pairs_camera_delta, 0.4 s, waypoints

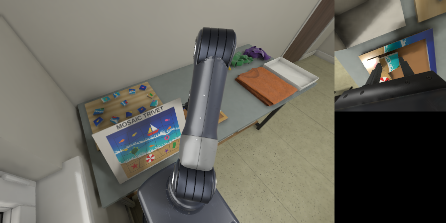R 145 53 888, 0 60 80, -44 -71 54, 50. Base. Head -29 53. Camera 1590, 0 -60 -80

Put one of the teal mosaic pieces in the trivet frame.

position x=-1 y=+10 z=+9 grip=-6 | base forward=+0 left=+0 turn_left=+0.0
